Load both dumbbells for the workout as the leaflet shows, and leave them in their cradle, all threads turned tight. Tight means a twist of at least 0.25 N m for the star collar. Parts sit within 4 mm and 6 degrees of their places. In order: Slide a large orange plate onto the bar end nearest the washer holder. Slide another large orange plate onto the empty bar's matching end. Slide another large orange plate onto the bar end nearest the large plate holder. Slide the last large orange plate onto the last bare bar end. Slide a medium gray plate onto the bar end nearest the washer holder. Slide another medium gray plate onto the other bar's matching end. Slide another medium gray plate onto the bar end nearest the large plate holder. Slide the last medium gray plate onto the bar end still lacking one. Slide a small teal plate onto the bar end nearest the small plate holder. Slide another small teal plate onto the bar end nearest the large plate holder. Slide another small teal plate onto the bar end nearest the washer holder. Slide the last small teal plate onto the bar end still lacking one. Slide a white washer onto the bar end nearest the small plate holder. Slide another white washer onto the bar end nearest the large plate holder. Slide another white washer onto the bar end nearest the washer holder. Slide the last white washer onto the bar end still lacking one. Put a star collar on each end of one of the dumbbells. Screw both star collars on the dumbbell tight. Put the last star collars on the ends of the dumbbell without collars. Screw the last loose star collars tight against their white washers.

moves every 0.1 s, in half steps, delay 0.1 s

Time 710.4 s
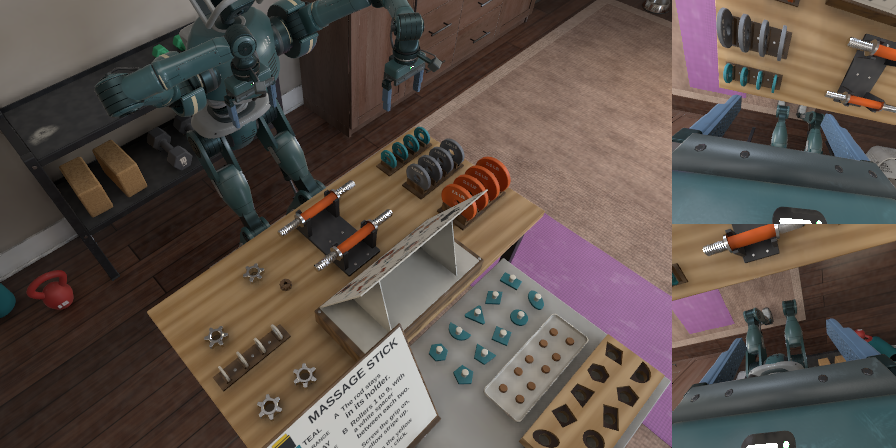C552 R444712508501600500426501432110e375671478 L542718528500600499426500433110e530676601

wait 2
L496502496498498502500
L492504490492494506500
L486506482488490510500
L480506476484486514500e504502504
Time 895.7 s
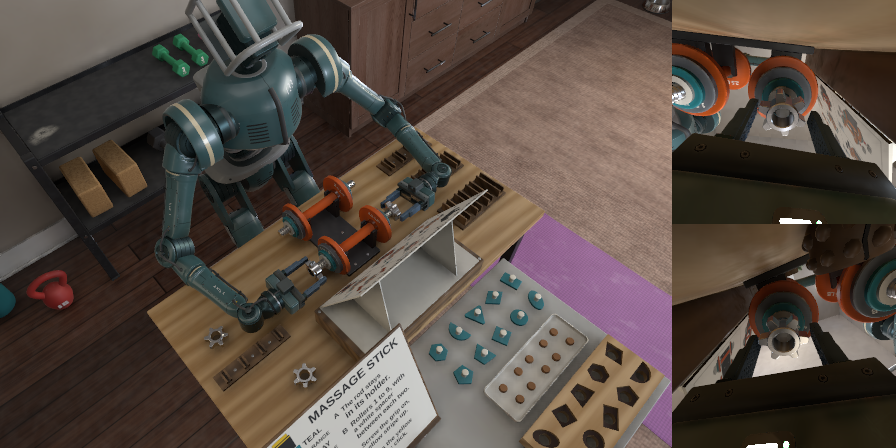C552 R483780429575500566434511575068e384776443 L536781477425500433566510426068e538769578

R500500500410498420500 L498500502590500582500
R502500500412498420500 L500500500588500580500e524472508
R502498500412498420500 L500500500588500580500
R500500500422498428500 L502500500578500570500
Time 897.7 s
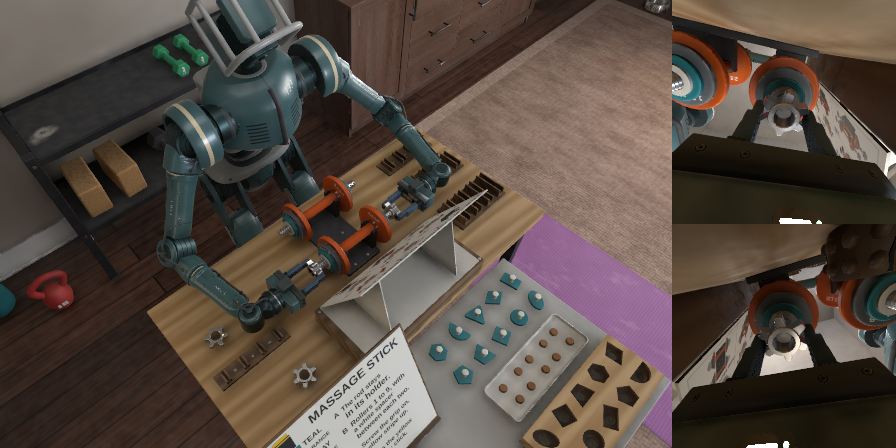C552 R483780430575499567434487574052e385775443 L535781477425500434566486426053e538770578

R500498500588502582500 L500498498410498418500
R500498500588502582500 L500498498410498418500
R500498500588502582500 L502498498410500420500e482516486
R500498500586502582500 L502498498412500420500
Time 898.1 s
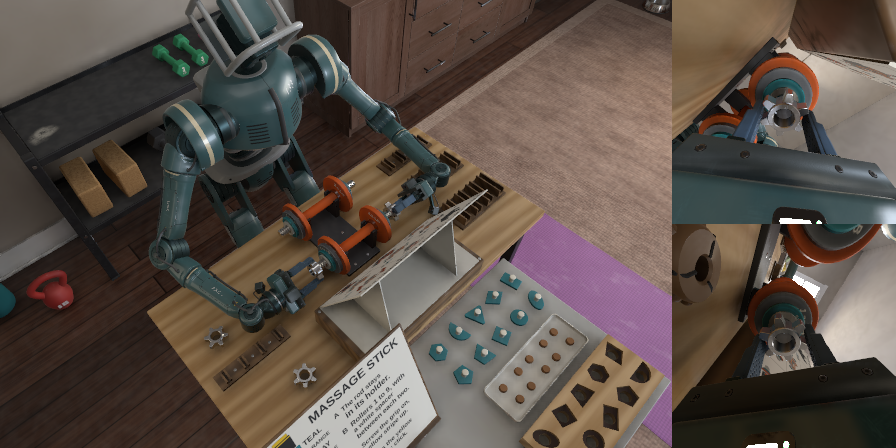C552 R483780430575498567465414537052e382771438 L535781477425500434534414462052e532775575

R502498500586500582500 L502498498410498420500
R500498500576500574500 L502498498420498428500
R500498500544500544500 L502498498454500458500
R500498498512500516516 L502498498484498486516
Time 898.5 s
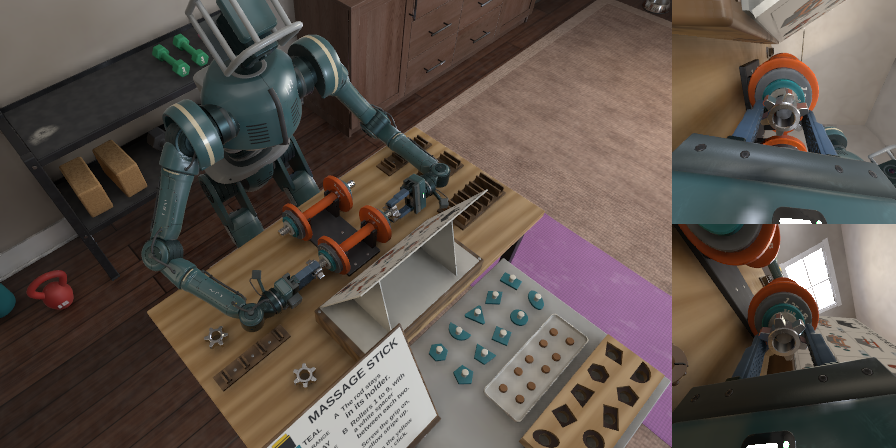C552 R483780430575498566517404478052e379766434 L535781477425500434481404521052e528778572

hold
hold
hold
R500502502488500492500 L500502500512500510500
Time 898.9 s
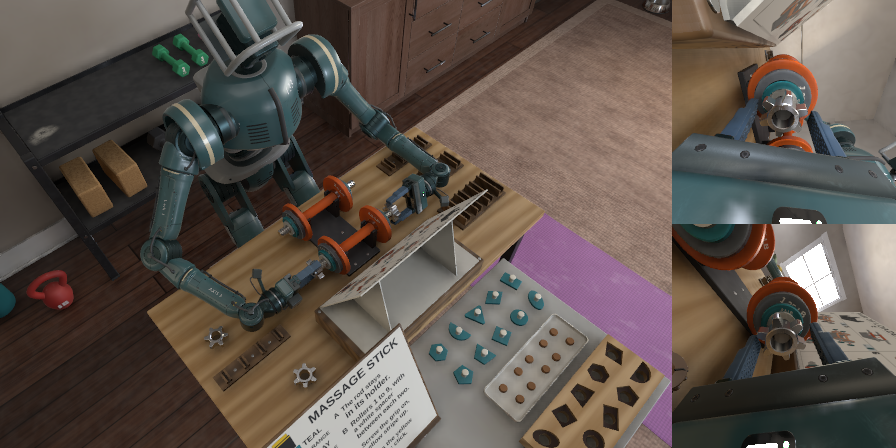C552 R483779430575499566519404478068e379765433 L535780477426500433480405523068e528778572

R500502502456498460500 L500500500544502540500
R500502502426498432500 L500500500574500568500e520484514
R500502500414500422500 L500500500588500580500
R500500502410500420500 L500500502590500582500
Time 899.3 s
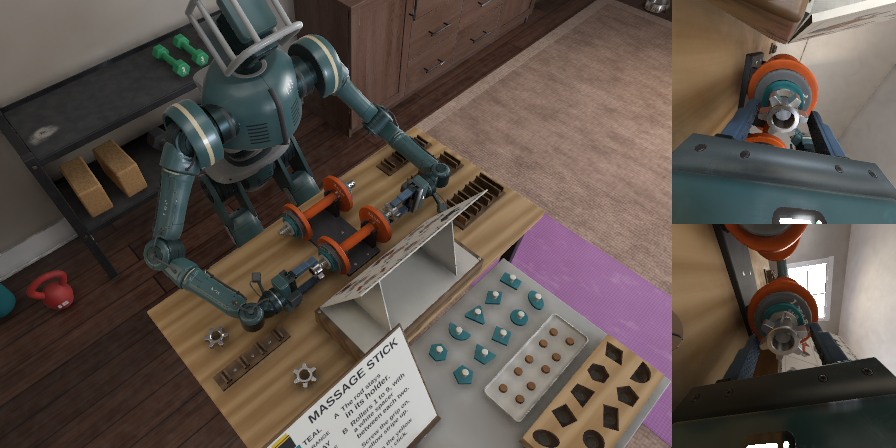C552 R483780430575500566485402516068e380768435 L535781477426500433514402484068e530777573

R500500500410498420500 L500500500588500580500
R500500500412498420500 L500500500588500580500
R500500500412498418500 L500500500590500582500e524476514
R500502502410498418500 L500500500590500582500
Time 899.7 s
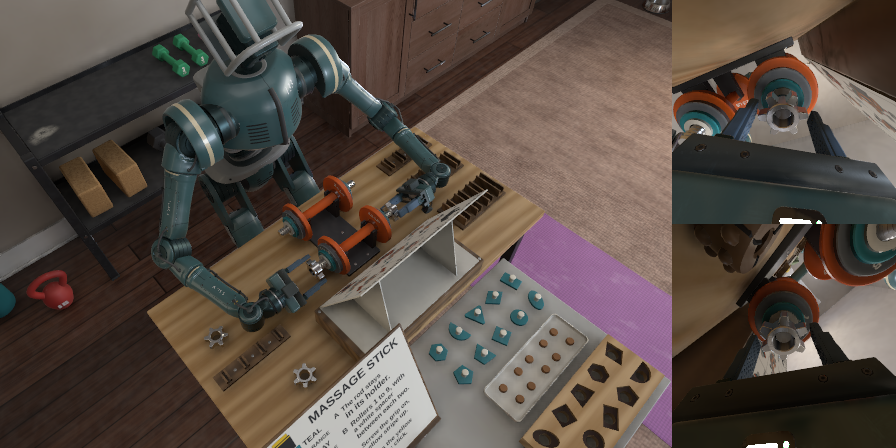C552 R483780430575500566440456567068e382772440 L535781477425500433560456433068e534773576

R500500500412500420500 L500500502588500580500
R500500500410500418500 L500500500590500582500
R500500500412498420500 L500500500588500580500
R502500500412498420500 L500500500588500580500
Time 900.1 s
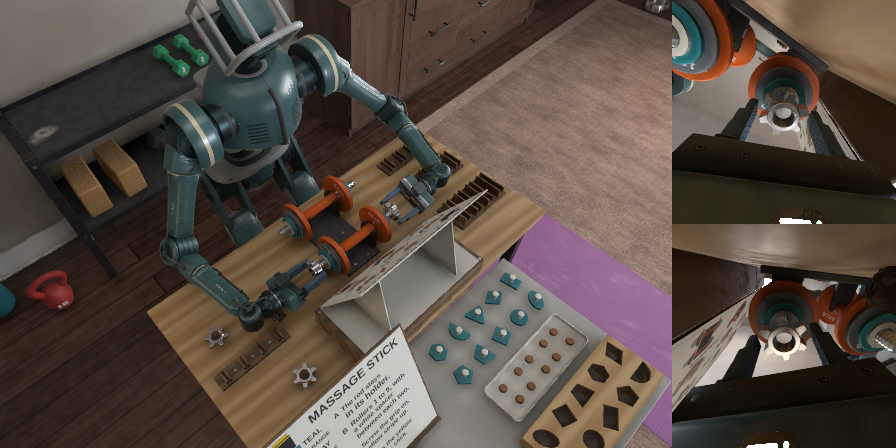C552 R483780430575500566441543568068e386777444 L535781477425500433560542432068e539768578

R502500500410498418500 L500500500590500582500e524472508
R500500502422498430500 L500500500578500570500
R500500500456500460500 L500500500544500540500
R500500500484500486460 L500500500514500514460
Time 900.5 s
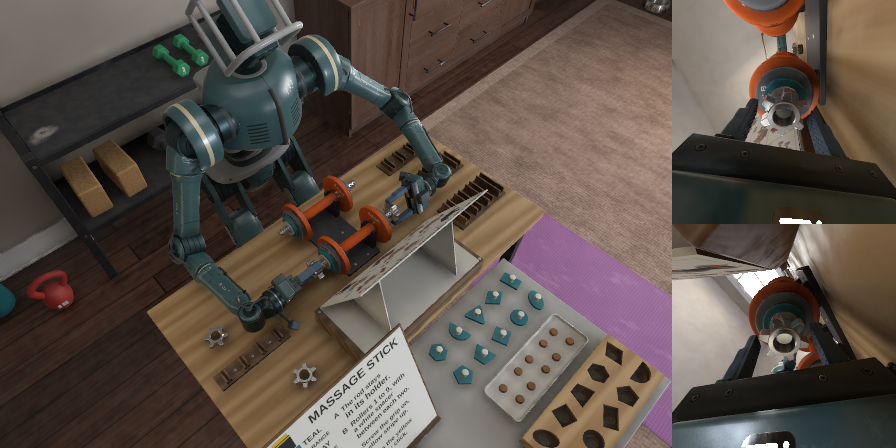C552 R483780430575500566480595523068e390780448 L535781477425499433520595477068e544763579

R500500500498500498460 L500500500502500502460
R500500500502500502460 L500500500500500498460
R500500500502500502460 L500500500500500498490
R500500500500500500490 L502500498500500500490
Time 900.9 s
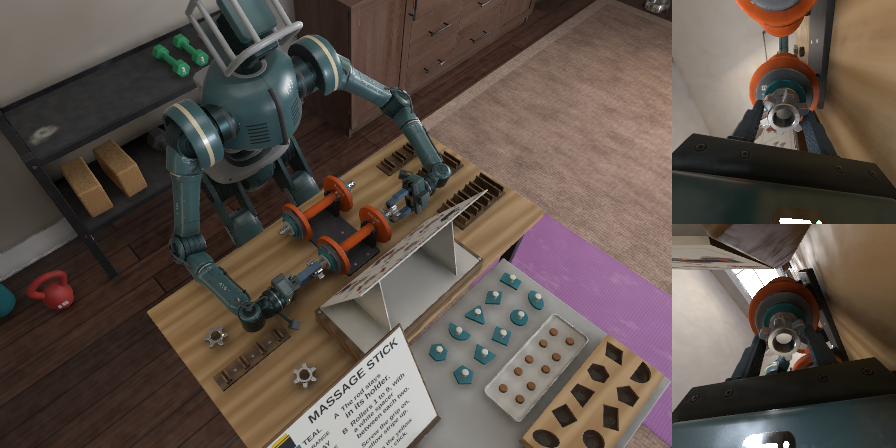C552 R483780430575500566481596522053e390780448 L535781477425500434519596478053e544762579

R500500500500500500490 L502500500500500500490
R500500500510500510490 L502500498488498490490
R502500500544500540500e496496496 L502500498456498460500
R502500500574500568500 L500500498426498432500
R502500500586502578500 L500500498412498420500
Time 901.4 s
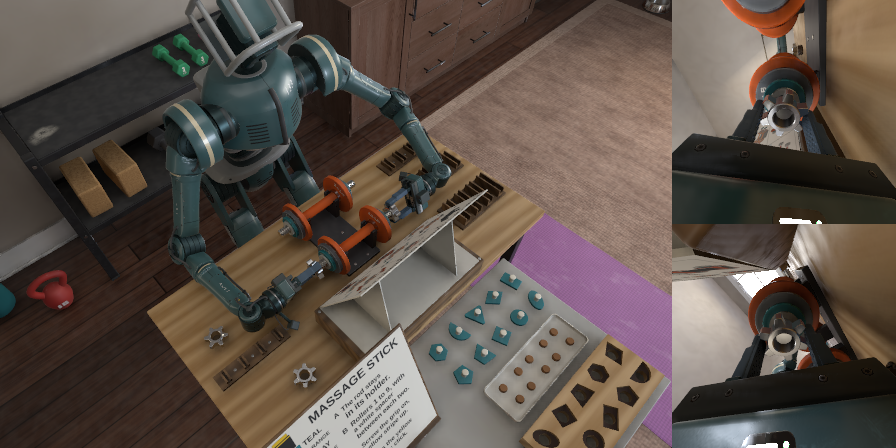C552 R483780430575499566469588535052e389780448 L535781477425500434531588465052e543764579

R502498500588502582500 L500498498410498418500
R502498500588502582500 L500498498412498420500
R502498500590502582500 L500498498410498418500e480520492
R502498500588502582500 L502498498410498418500
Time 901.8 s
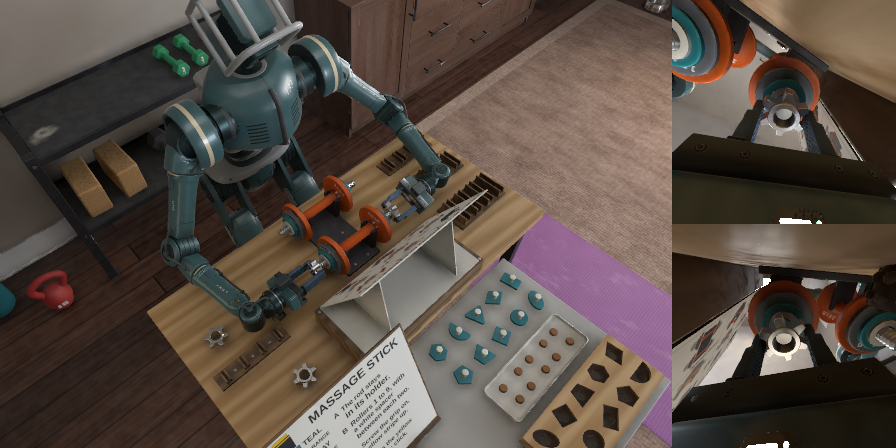C552 R483780430575499567434508574052e385776443 L534781477425500434566509425052e537770577

R502498500588502582500 L502498498410498420500
R502498500588502582500 L502498498410498420500
R500498500588502582500 L502498498410498418500
R500498500586502582500 L502498498410498418500e482516490
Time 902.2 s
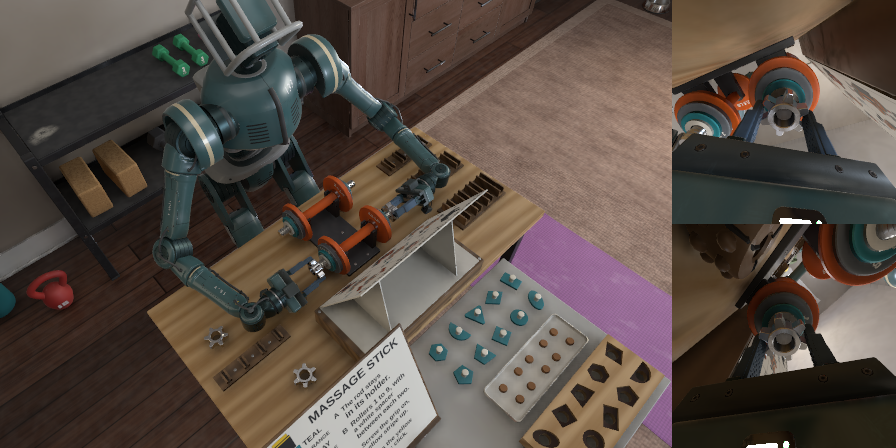C552 R484780430575499567449435556052e383772440 L534781477425500434551436443052e533774575

R500498500588502582500 L502498498410498418500
R500498500588500582500 L502498498410498420500
R500498500576500572500 L502498498422498430500
R500498500544500544500 L502498498454498458500
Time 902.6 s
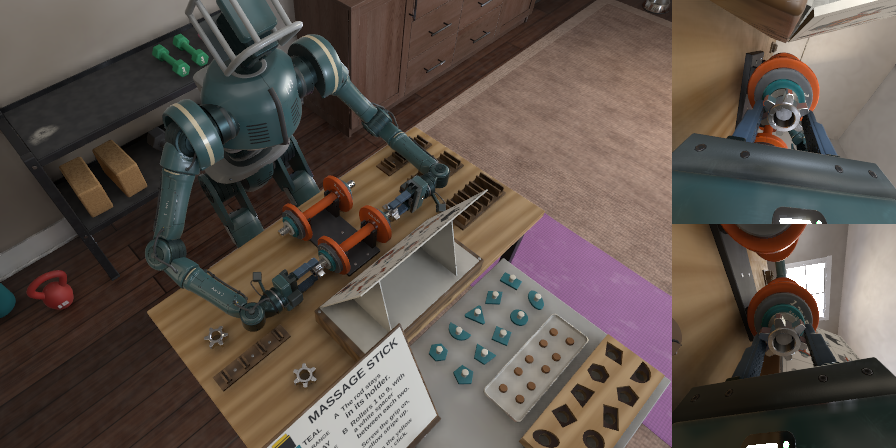C552 R484780431575498566500400497052e380768435 L534781477425500434499400502052e529777572

hold
hold
hold
L502498498500498500500
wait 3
